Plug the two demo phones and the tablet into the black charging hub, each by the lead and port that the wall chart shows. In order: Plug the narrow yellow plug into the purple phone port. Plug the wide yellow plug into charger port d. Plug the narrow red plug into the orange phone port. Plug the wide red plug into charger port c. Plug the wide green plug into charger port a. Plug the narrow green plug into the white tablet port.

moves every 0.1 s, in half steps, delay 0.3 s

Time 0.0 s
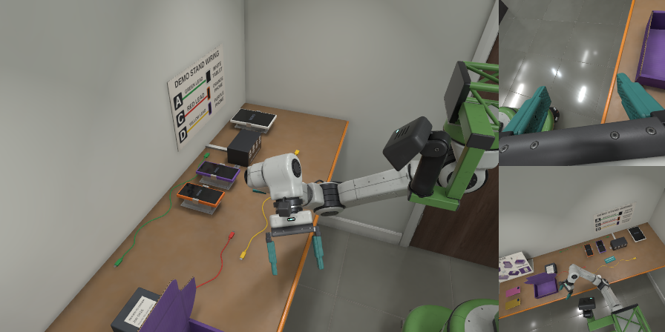C537 R522667371512569429401511493094e556686452

hold
B502500500
B506499500
B512498500
B518498500
B523497500
B528496500
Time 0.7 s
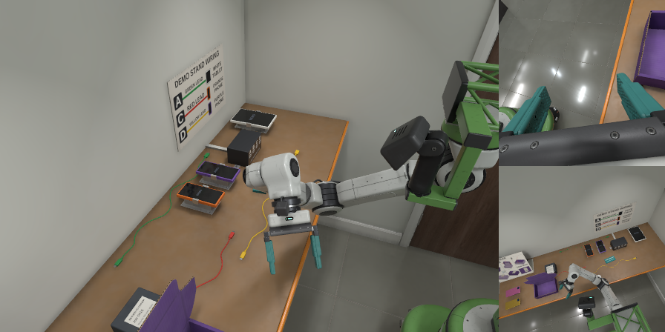C537 R521667372512569429401511493094e555686453

B532496500
B535496500
B537496500
B537495500
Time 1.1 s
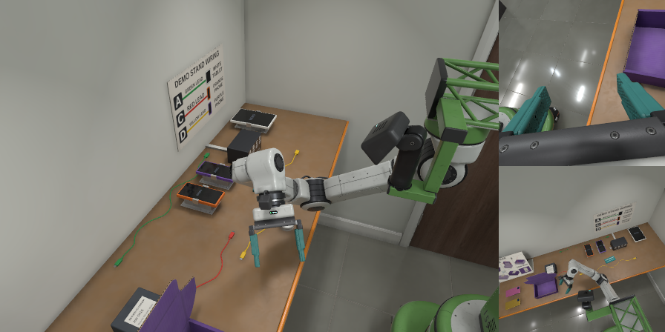C537 R511667377512569429401511493094e546686457

B536495500
B535496500
B533496500
B529496500
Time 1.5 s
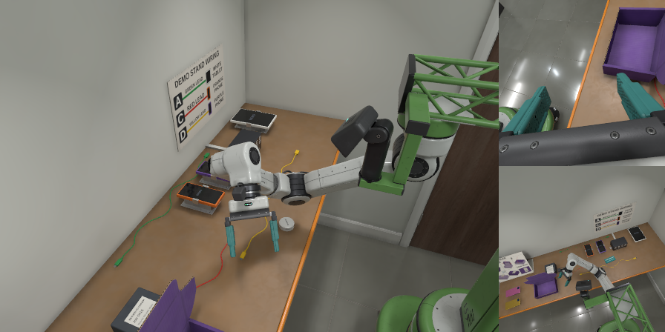C537 R496667384512569429401511493094e532686465

B524497500
B519498500
B513498500
B507499500
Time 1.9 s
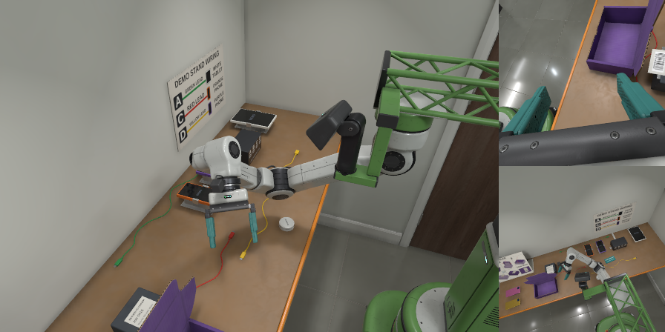C537 R484667391512569429401511493094e519686471

hold
hold
hold
hold
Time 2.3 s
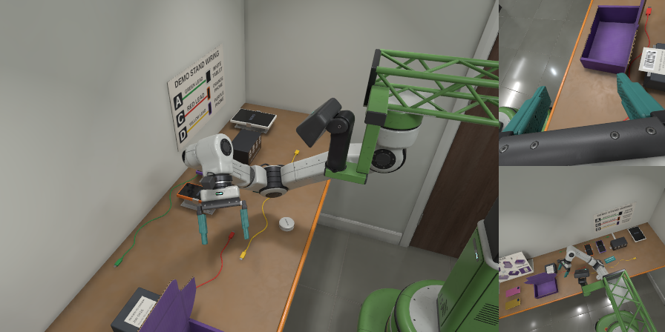C537 R480667393512569429401511493094e514686474

hold
R502498499
R503496497499498504500e498496506
R506492493496494507500e499492512
R506490491494492509500e499488518
R511490490493490511500e498484524
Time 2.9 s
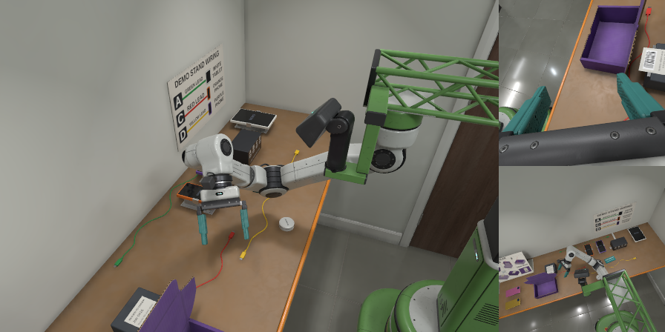C537 R480667392512569429401511493094e514686474

R516490488493486513500e498480531
R518490486492486514500e499476535
R523492485490484514500e501474542
R526496486488484513500e504472547
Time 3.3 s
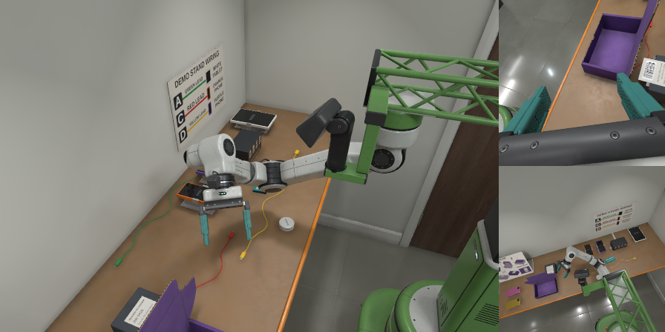C537 R482665391512567427401503486094e513684478

R528500489489484511500e507468552
R529506491487484509500e512466557
R530514497486486507500e517464562
R528520503486490505500e521464563
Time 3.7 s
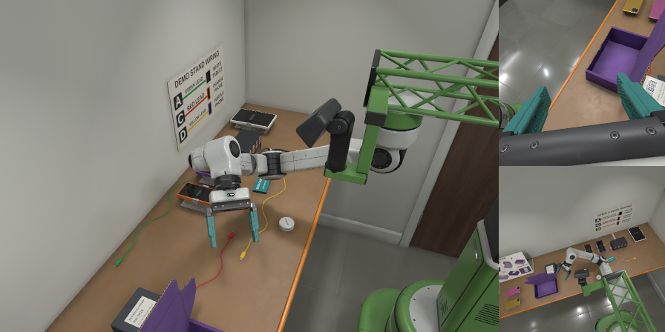C537 R487664387514563424403491475094e513678486

R525526509487494501500e526460567
R521534514488500499500e532462566
R515540523489506495500e537462565
R508546531489510493500e541460565
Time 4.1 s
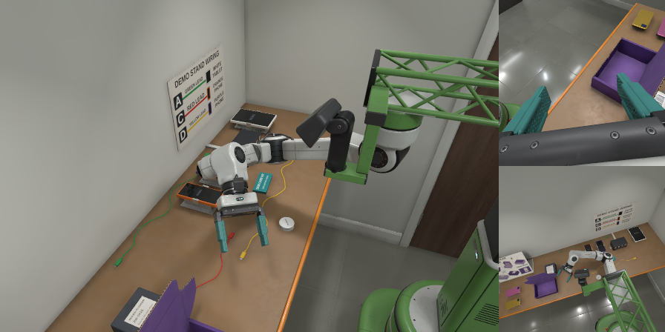C537 R493668387518556419407484468094e517671499

R500552539492516492500e545458564
R494558548494522490500e548458560
R489564557496526491500e551458557
R487568567500530492500e554460554
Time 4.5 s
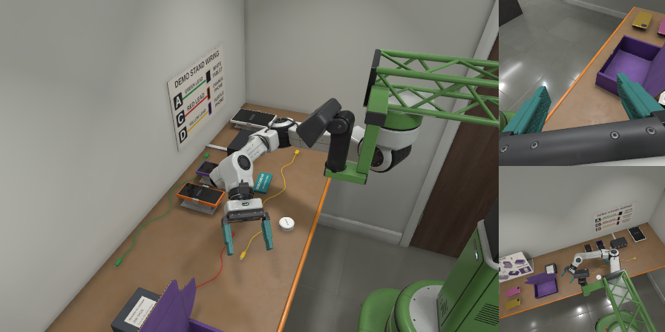C537 R495677392516549414405485474094e524662513

R484572575503534490500e557462550
R485572581504534491500e555462543
R488572586508534492500e554462539
R492570587512534493500e550468532
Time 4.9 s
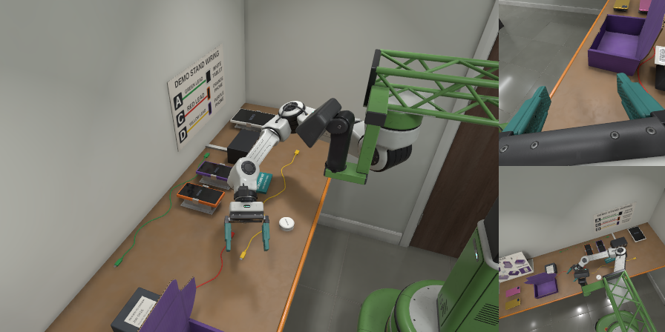C537 R493691405501547412401492494094e535653525

R498566584512532493500e545468526
R502558579512528493500e543472524
R504550571512524493500e535478517
R505540559510520494500e529478514
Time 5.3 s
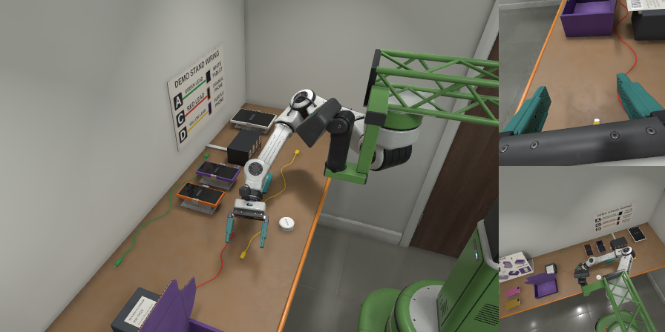C537 R490706423483553417402497519094e546646533

R506532547507516496500
R506522533507510498500
R504510516
hold
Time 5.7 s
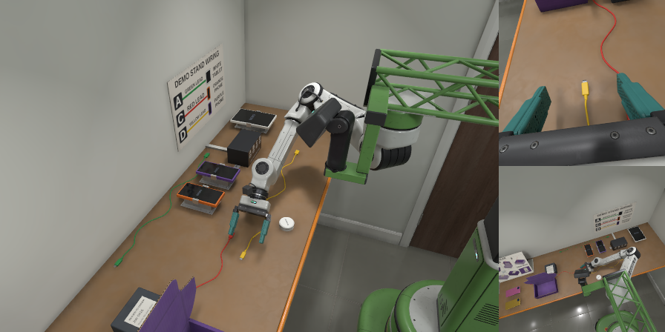C537 R491716437472560425406500535094e554642538

hold
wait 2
R498502493501500498460
R495506486501500498460
R493508478500500500460
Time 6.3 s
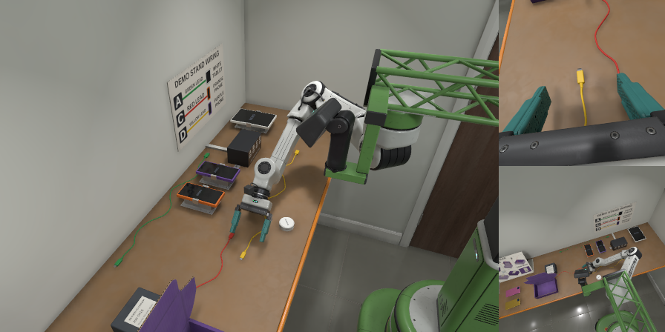C537 R492718440470562427407500538094e556640538

R493510473
R491512471500502500460
R491514471500502500460
R493514473500500500460
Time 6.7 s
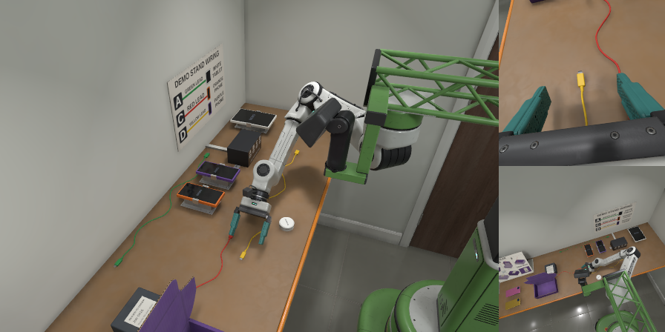C537 R491719438471562427407500537092e553641537

R492516475500500500463
R493514480
R496512484
R498510491
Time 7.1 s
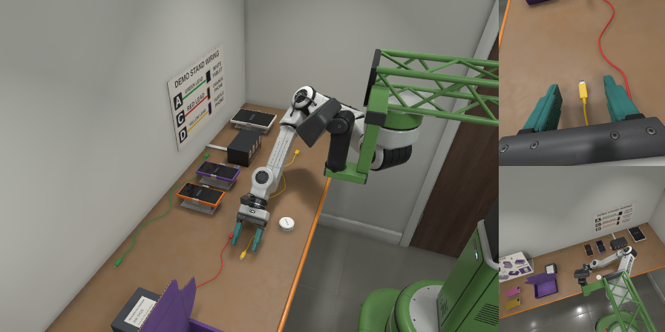C537 R489722432470562427408500538055e547644534

R499508496
R499502498
hold
hold
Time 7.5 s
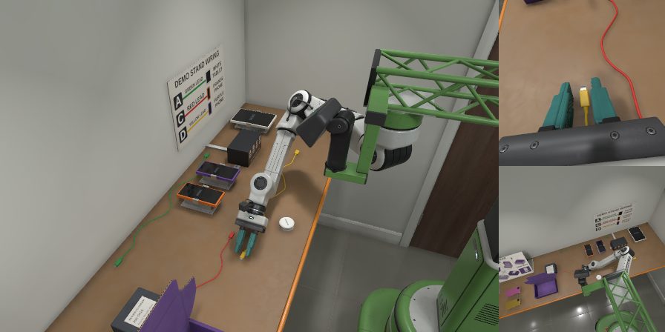C537 R488725428470562427408500538027e544647532

hold
R500502500
R500504500
R500506500
R500506500
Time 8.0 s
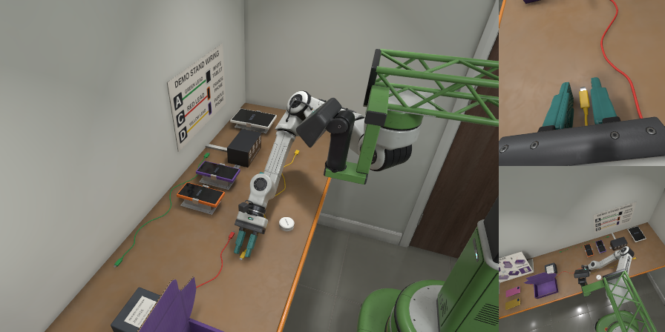C537 R488725428470562427408500538027e543647532

R502506501
R502506501
R500508500
R500500500
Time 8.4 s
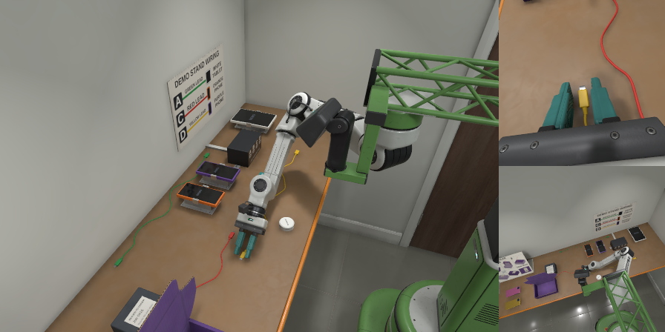C537 R488727428470562427408500538027e544648532

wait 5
R500500500500500500472
hold
R498498499
hold
R500498500
hold
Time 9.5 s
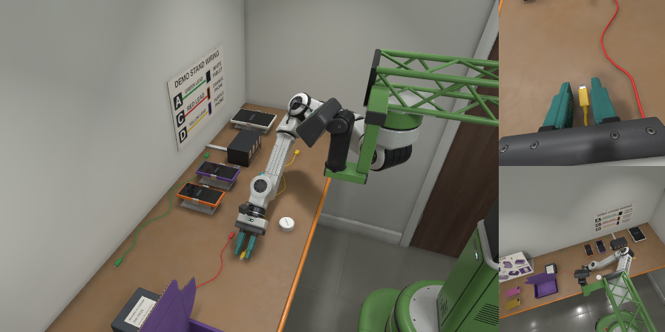C537 R488727428470562427408500538027e544649532

hold
hold
hold
hold
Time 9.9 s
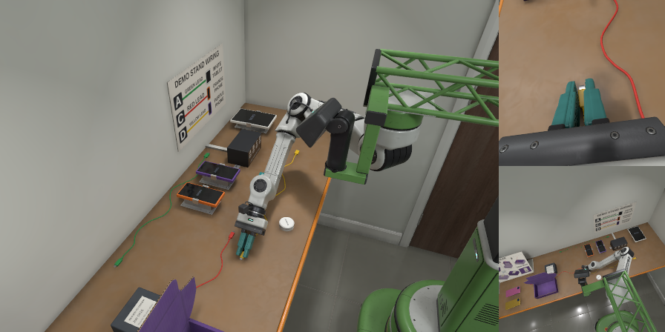C537 R488727428470562427408500538012e544649532

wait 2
R500480500
R500458500500502500500
R499430504500516500500
R499410510500530500500
R504400526500536500500
R506404541500538500500
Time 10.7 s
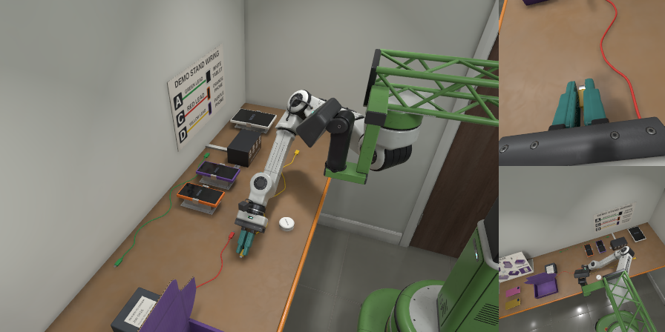C537 R488723428470562428408500539012e544645532

R508418562500540500500
R512434580500540500500
R516454595500540500500
R519472602500540500500
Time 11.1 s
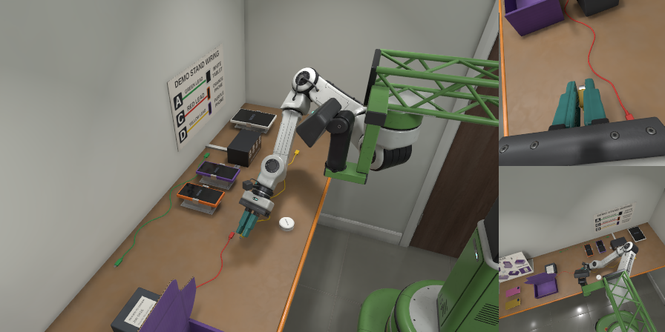C537 R488703433453562437420500560012e548623534

R519486606500540500500e606490522
R519496608500540500500e605500519
R518500610500540500500e593498508
R519500608500540500500
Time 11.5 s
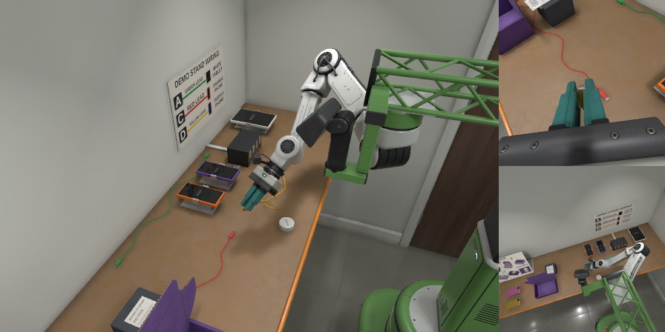C537 R491693453437563454441500581012e567610538

R518500610502540501500
R518504610502540501500
R517510610500540500500
R513516607500540500500
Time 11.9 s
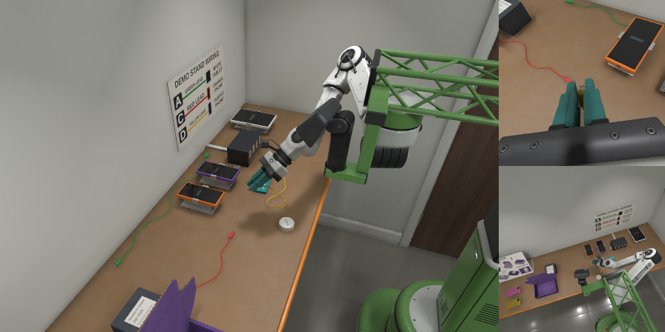C537 R495692476427562474467501594012e588610541

R504530602500540500500
R493546595502540501500
R480568569502540501500
R466580543500538500500
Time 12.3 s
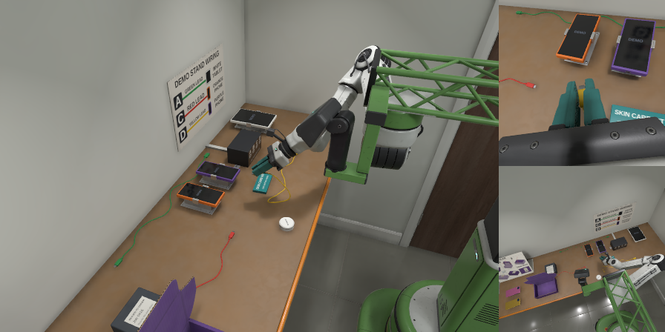C537 R499694499422563496495500600012e602610540

R458574524500534500500e429596517
R458558518500528500500e450596510
R463534513501516498500e467564506
R471512509e477524502
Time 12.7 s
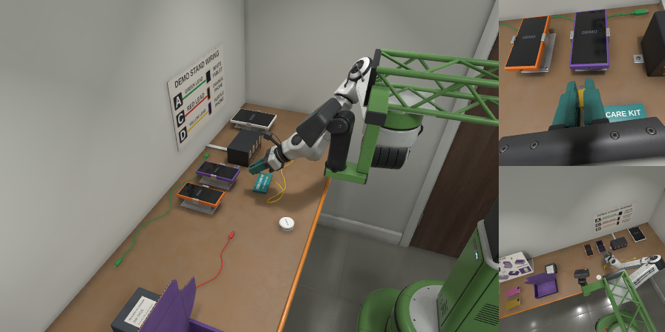C537 R495707514424562518524500597012e596623543

R484502504e485504502
R494500500e491502502
R498496499501500502500e498498501
hold
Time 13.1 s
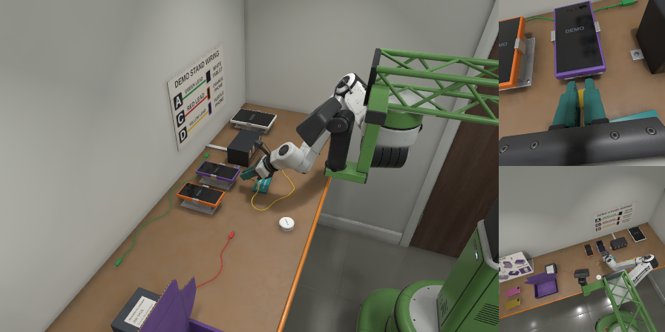C537 R487715518427563528536500593012e588636545

R500500500500500500500
hold
hold
R495500503
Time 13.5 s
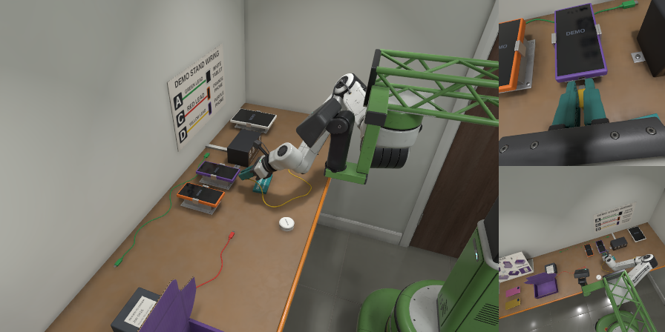C537 R486715518427562529536500593012e587636545

R490500506
R490500506
R493498504
R491498504
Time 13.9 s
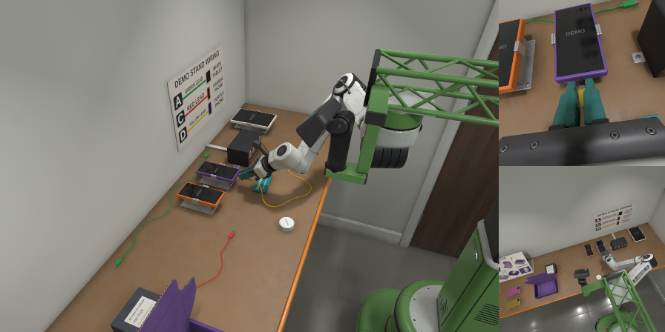C537 R486716518427562528536500593012e586636545

R491498504
R491500504
R488500505
R484500506
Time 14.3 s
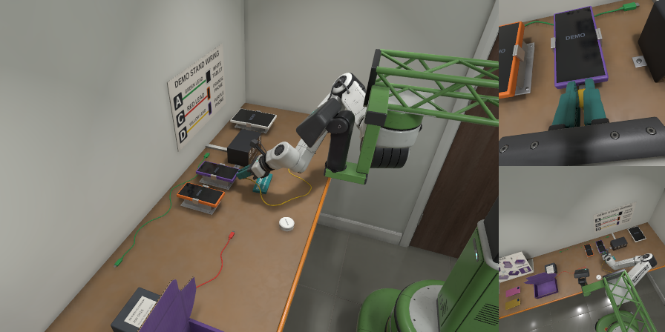C537 R483715519427562528536500593012e585636545

R481500508
R481500508
hold
R493500504
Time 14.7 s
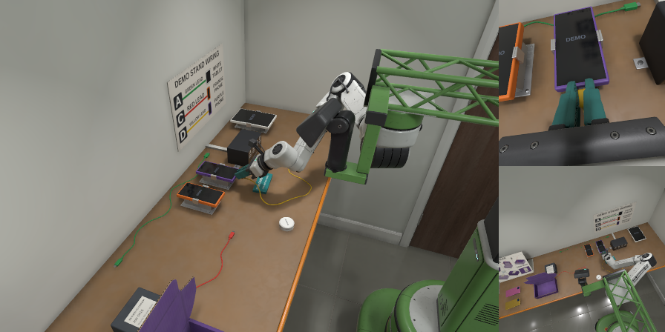C537 R482715520428563528536500593012e584635545

R499500502
R502500501
R502500501
hold
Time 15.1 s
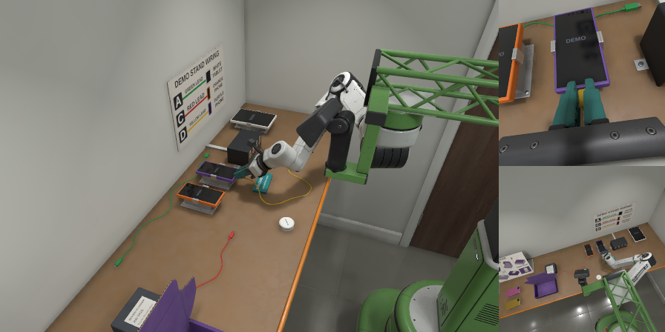C537 R482715520428563528536500593012e583634544

R502500499
hold
hold
R502500501500500500516
hold
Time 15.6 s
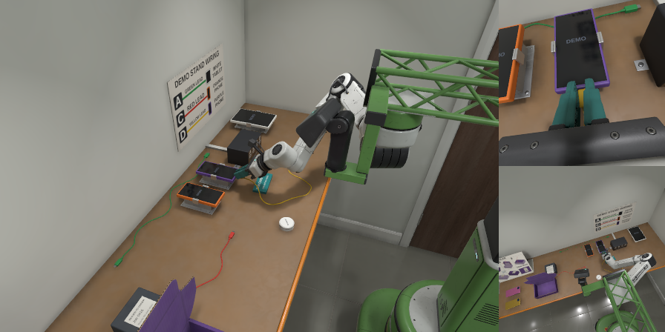C537 R482715520427562528536500593012e584636545

hold
hold
hold
hold
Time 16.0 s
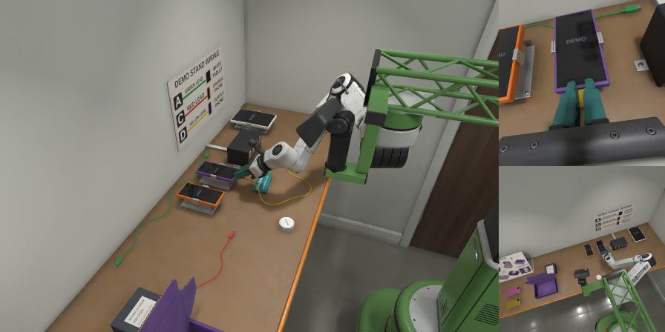C537 R482715520427562528536500593012e584636545

hold
R501498498
R505490497
R514476495500502500500
R528462497500512500500
